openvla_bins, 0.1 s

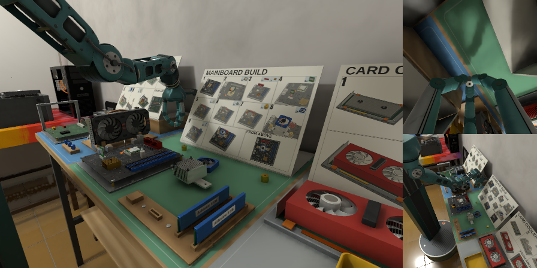R -108 -50 887, 2 96 29, -25 29 -93, 9, tips 0 -13 152, 10 6 152, -12 7 152. Base. Camera 1060, -2 -96 -29

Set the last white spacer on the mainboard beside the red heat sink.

121 115 116 128 128 128 0 128 128 128 128 128 128 128 128 128 128 128 128
